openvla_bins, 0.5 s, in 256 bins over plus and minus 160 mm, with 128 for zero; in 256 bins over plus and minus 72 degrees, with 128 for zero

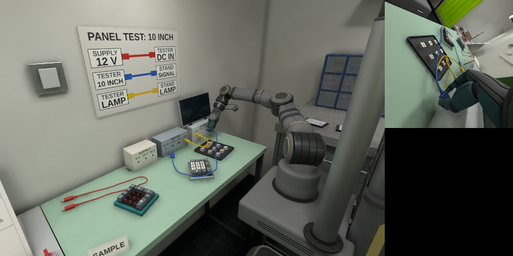R 102 9 1086, -15 87 48, -61 30 -74, 7, tips 14 26 104, 13 54 106, 6 38 54. Base. Camera 481, -2 -92 -39

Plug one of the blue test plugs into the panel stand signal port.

125 127 130 128 128 128 0 127 130 128 128 126 127 128 128 128 128 128 128
